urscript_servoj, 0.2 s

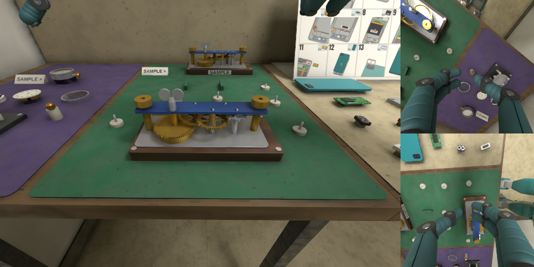R joints 101 61 -57 117 -80 100 81, 422 -128 174, -1 1 -100, -100 1 1, 15, tips 0 -17 145, 12 16 146, -12 16 146. L joints 94 77 -54 120 -80 97 -173, 424 222 163, 0 0 -100, -51 86 0, 23, tips 0 20 145, 12 -19 146, -12 -19 146. Torso joints 421. Base. Head 0 37. Camera 188 0 165, 80 0 -60, 0 -100 0
servoj([1.7698, 1.0606, -0.9982, 2.0375, -1.4008, 1.7525, 1.4101]) # right
rq_move(224) # right
set_thumb([0.000, -0.017, 0.145]) # right
set_index([0.012, 0.016, 0.146]) # right
set_middle([-0.012, 0.016, 0.146]) # right
servoj([1.6333, 1.3402, -0.9469, 2.1004, -1.3945, 1.7013, -3.0118]) # left
rq_move(209) # left
set_thumb([0.000, 0.020, 0.145]) # left
set_index([0.012, -0.019, 0.146]) # left
set_middle([-0.012, -0.019, 0.146]) # left
set_torso([0.421])
set_base([0.000, 0.000, 0.0000])
set_head([0.0017, 0.6449])

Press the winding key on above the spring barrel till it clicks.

halt
